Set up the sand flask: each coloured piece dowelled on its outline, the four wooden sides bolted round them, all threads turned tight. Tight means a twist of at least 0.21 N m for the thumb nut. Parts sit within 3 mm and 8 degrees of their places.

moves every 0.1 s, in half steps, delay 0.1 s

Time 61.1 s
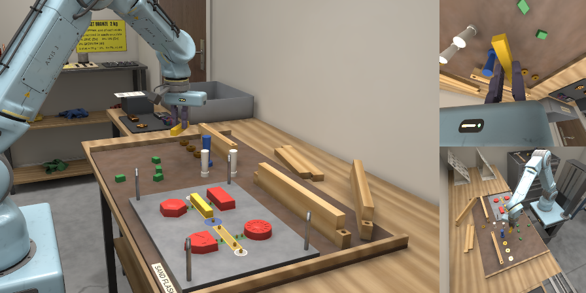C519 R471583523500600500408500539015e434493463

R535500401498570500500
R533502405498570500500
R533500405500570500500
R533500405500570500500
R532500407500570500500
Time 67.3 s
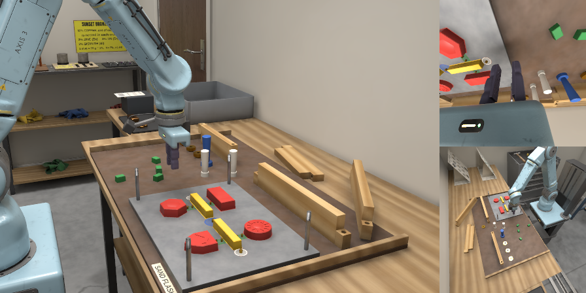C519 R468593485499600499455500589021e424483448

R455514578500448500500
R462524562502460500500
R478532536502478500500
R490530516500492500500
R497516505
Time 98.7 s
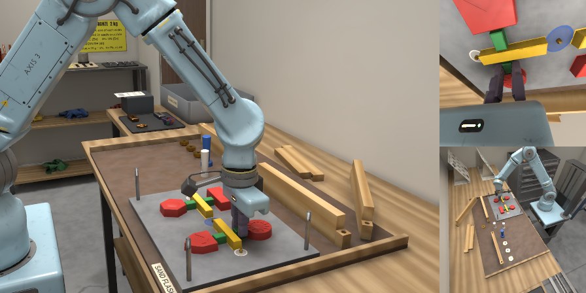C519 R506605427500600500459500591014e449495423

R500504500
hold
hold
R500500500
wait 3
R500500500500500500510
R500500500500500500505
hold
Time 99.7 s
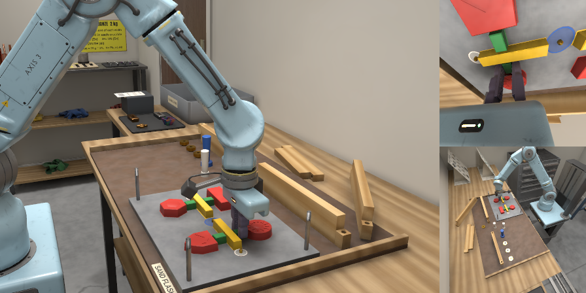C519 R506606427500600500458500591015e449495423

hold
R500492500
R500472502
R496450511500498500500
R491434533500492500500
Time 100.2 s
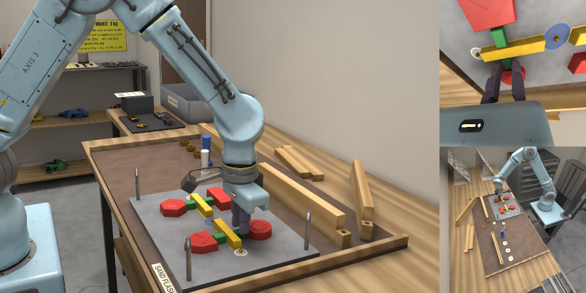C519 R506602427500600500458500591020e448494423

R486428556500486500500
R481438572500480500500
R478452585500476500508
R476468595500474502500
R474484601500472502500
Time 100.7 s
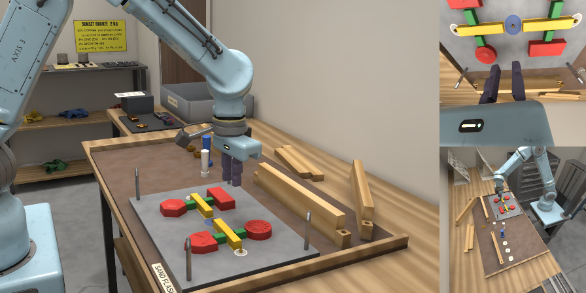C519 R501585446500600500443500582026e437487429

R475496599500472500500
R474500603500470500500
R474500603500468500500
R475500599502470500500
R475500599502472500500
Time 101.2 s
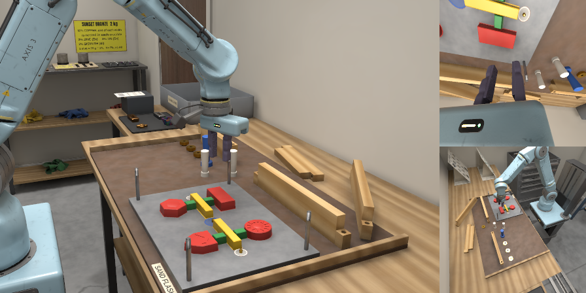C519 R494584474500600500423500563028e435487439

R474500603500472500500
R474500601500474500500
R475504597500476500500
R479512592500478500500
R479520577500484500500
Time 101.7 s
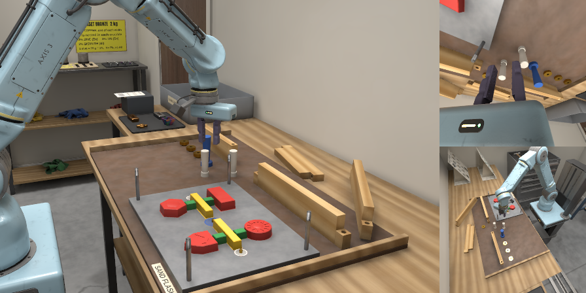C519 R488585501500600500409500542028e438490451

R488530548502490500500
R495530522
R499518506
hold
hold
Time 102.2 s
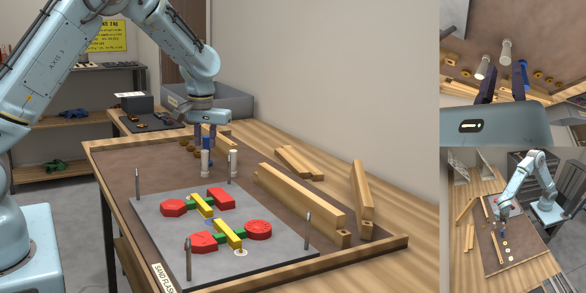C519 R485591511500600500407500536028e441495458

hold
hold
R500518498
R502534498498500500500
R502538500
R500534500
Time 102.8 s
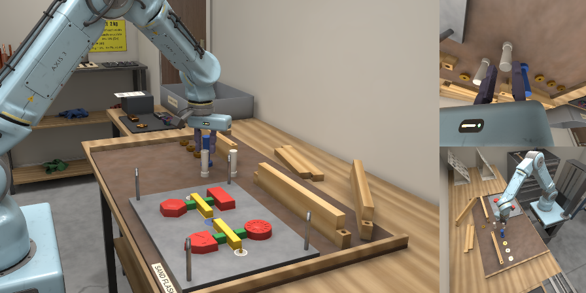C519 R486595511500600499407500536028e442496459

R502522498
R504512499
hold
hold
R500500500500500500472
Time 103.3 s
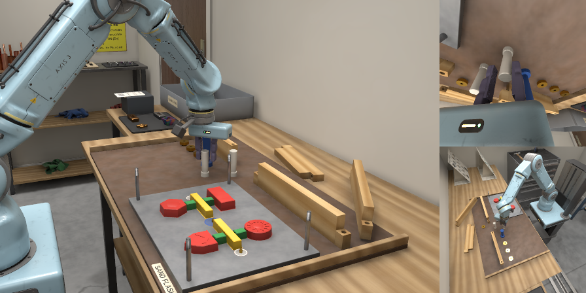C519 R486600510500600499407500536028e445499461

hold
hold
hold
hold
hold
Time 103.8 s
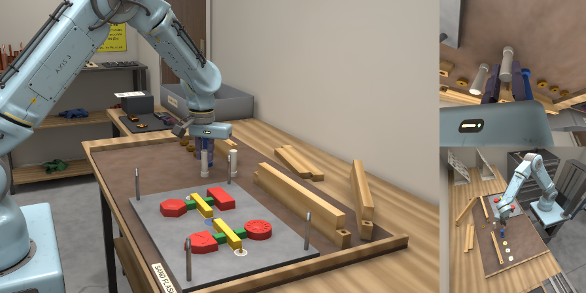C519 R486600510500600499407500536019e445499461

R499484496
R499468485500502500500
R496464462500506500500
R491470439500512500500
R488480422500516500500
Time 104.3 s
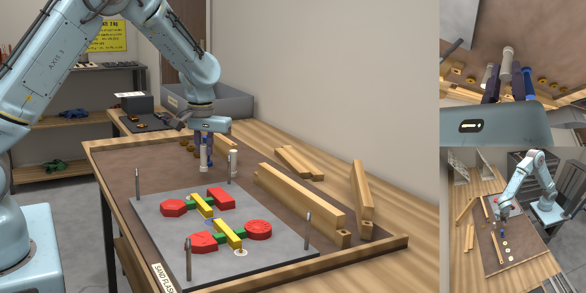C519 R485594504500600499408500539019e442495457

R488488414500518500500
R487490409500520500500
R486492411500518500500
R487496417500516502500
R490498424500514502500
